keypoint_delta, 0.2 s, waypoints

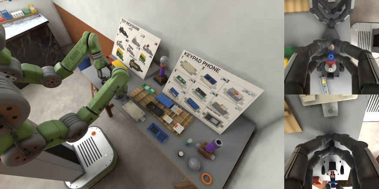R -159 695 508, -19 95 25, -78 1 -63, 0, tips 18 -6 146, 18 7 146, -18 12 146, -18 -11 147. L -225 629 586, 26 91 -33, -78 0 -62, 1, tips 18 10 144, 18 -7 145, -18 -16 147, -18 14 146. Base. Camera 721, -1 81 59, 100 1 0

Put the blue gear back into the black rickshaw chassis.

R500501500499501500499501500t500502499i500496498m500494498r500507498 L499505501505499501498499495t500487494i500517491m500523490r500477489 B500500500
